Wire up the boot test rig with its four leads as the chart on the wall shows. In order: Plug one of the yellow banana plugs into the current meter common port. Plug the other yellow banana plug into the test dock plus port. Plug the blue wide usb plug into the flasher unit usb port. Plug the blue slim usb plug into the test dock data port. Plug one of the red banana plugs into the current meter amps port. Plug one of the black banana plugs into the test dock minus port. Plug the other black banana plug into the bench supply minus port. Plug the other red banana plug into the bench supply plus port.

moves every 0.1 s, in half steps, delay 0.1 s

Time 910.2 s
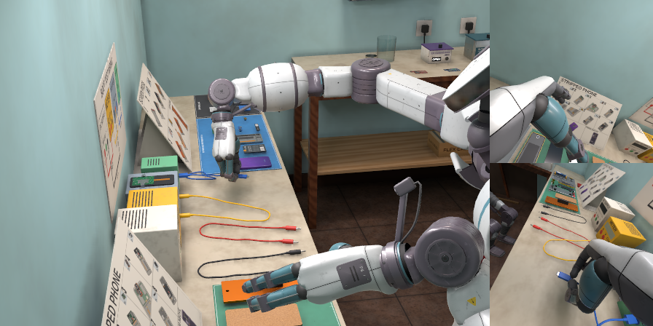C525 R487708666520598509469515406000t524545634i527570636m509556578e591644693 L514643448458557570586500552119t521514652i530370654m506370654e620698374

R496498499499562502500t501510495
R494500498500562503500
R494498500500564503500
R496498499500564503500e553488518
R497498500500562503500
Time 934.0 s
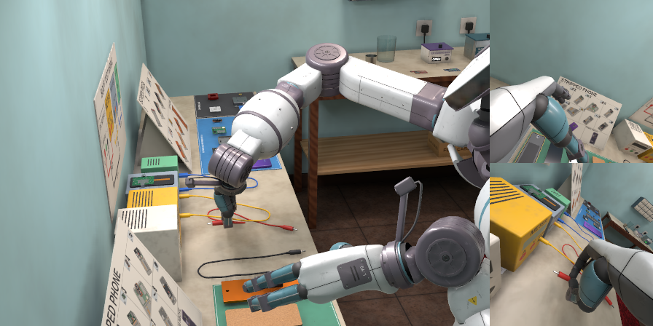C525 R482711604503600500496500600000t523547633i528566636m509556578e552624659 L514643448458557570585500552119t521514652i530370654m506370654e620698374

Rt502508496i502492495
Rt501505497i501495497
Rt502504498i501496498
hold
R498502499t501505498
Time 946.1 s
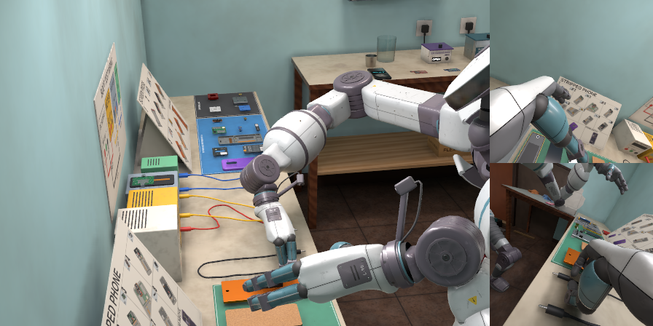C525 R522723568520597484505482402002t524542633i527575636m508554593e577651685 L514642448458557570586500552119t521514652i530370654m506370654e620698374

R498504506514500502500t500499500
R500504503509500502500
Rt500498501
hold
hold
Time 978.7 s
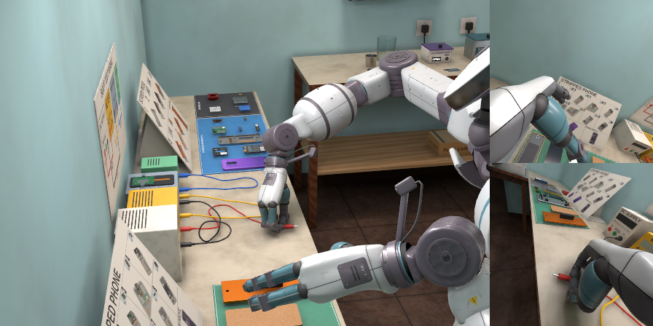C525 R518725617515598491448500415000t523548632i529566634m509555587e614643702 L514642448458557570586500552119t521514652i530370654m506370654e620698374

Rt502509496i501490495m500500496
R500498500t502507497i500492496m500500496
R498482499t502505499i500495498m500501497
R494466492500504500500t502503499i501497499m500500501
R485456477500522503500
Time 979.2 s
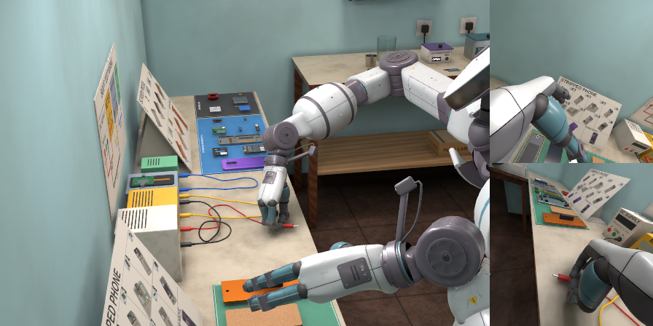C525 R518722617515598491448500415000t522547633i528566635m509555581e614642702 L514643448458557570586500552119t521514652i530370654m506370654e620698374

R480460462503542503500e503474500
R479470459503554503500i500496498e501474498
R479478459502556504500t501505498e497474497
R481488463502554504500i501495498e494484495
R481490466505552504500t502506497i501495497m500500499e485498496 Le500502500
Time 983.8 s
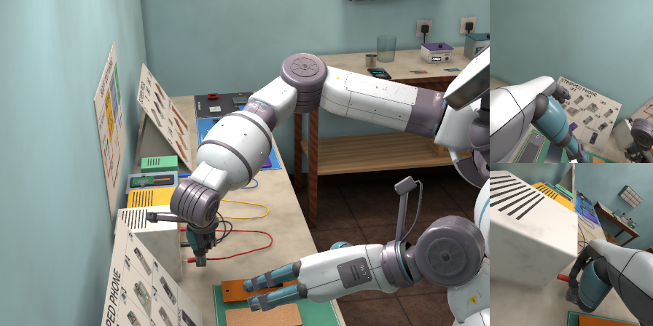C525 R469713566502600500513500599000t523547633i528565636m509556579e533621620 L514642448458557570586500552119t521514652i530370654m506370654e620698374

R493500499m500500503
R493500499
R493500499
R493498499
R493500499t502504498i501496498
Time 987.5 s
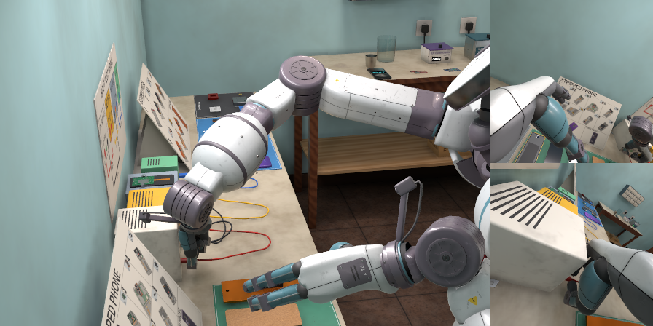C525 R465712565500600500513500599005t524540633i527577635m509555593e532621618 L514643448458557570586500552119t521514652i530370654m506370654e620698374

R550426547501494508500t500488502i498511500
R557426566503490513500t499489501i498511501
R559436576503484515500t500493500
R560442581500482518500e576450608
R560446584500480521500t500499500e588450610
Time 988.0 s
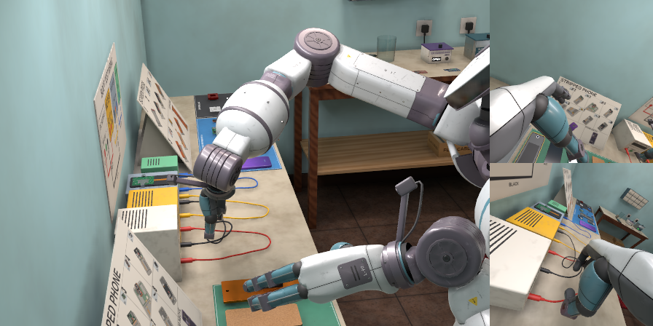C525 R476695577491600500506500600029t524524635i524592636m509555593e543607636 L514643448458557570586500552119t521514652i530370654m506370654e620698374

R561446586501478524500e598460614
R561446586499476526500e608472617
R561446586497476526500e621484620
R559448586495476527500e631500621
R558450583495476527500e641516618
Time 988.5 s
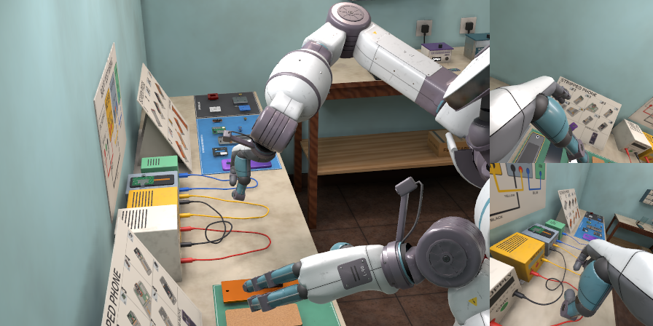C525 R490681598470595495486501599030t524523635i524593636m509555593e568598665 L514642448458557570586500552119t521514652i530370654m506370654e620698374

R555452580495476527500e649534615
R552454578494476526500e655550604
R549456575492476525500e662568597
R547458571491478524500e660576580
R544462569490480521500
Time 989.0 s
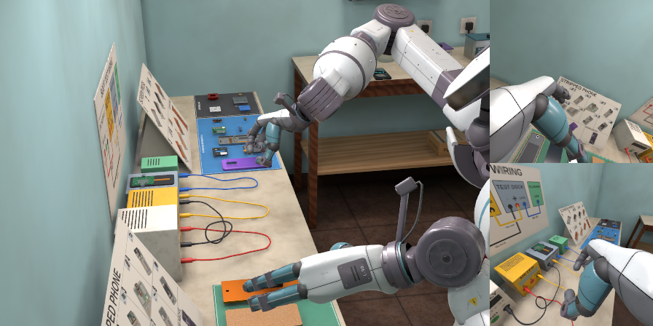C525 R502669618451585482465500594030t524523635i524593636m509555593e605608693 L514643448458557570586500552119t521514652i530370654m506370654e620698374

R543462564490480521500
R543462564490482521500e646624541
R543462567489482519500e644626527
R546462575489482519500
R550454581488480521500
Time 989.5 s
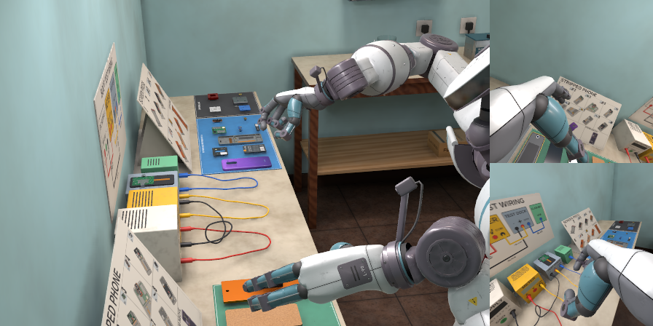C525 R513659634442574466450500587030t524523635i524593636m509555593e642634706 L514642448458557570586500552119t521514652i530370654m506370654e620698374

R554448585486480520500e652582481 Le501498498
R556448586487482518500e642554473
R554450585490484515500e625536469
R548454577491488511500e598526473
R531470547494492508500e552518481
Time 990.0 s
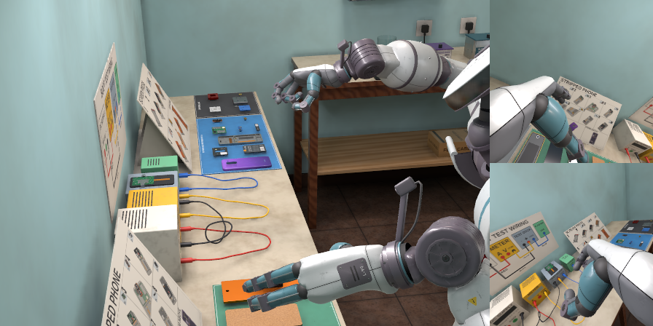C525 R525646653438561450437500578030t524523635i524594636m509555593e677652702 L514643448458557570586500552119t521514652i530370654m506370654e620698374

R512488523e523512491
R500498506
hold
hold
hold
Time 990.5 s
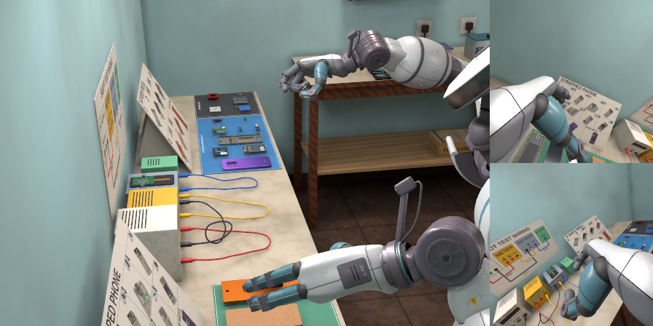C525 R529642659438558446434500575030t524523635i524594636m509555593e684655699 L514643448458557570586500552119t521514652i530370654m506370654e620698374

hold
R500500500
hold
hold
hold
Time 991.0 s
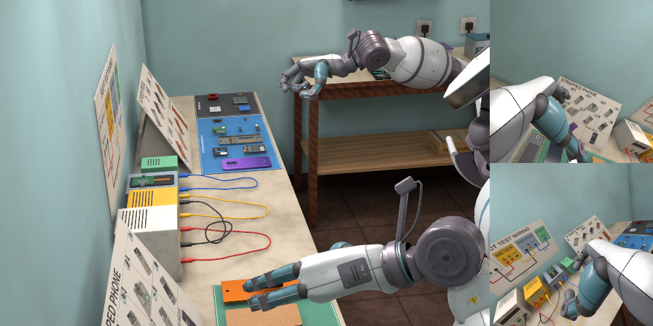C525 R529642659438558446434500575030t524523635i524594636m509555593e684655699 L514643448458557570586500552119t521514652i530370654m506370654e620698374

hold
hold
hold
hold
hold
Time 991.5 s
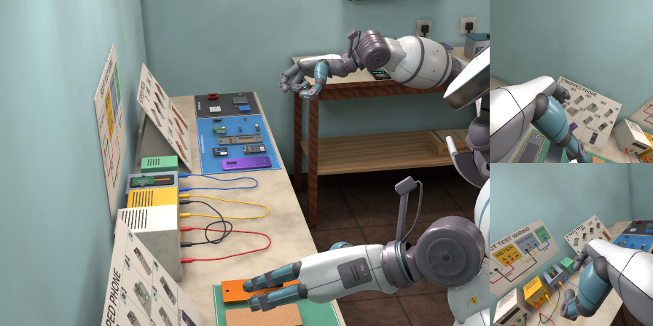C525 R529642659438558446434500575030t524523635i524594636m509555593e684655699 L514642448458557570586500552119t521514652i530370654m506370654e620698374

done
